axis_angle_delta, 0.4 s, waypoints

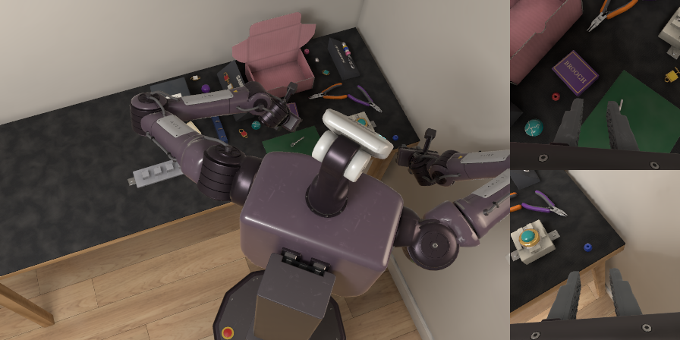R 516 -196 136, 69 14 -71, 21 -98 0, 32. L 501 188 117, 52 -12 -84, -29 -96 -4, 26. Base. Camera -373 6 1521, 42 14 -90, 35 -94 2

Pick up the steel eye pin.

right position: 0.0 0.0 0.0
left position: -3.6 -1.6 -3.4; rotation: 0.34 0.89 -0.32 27.4
base: 0.0 0.0 0.0
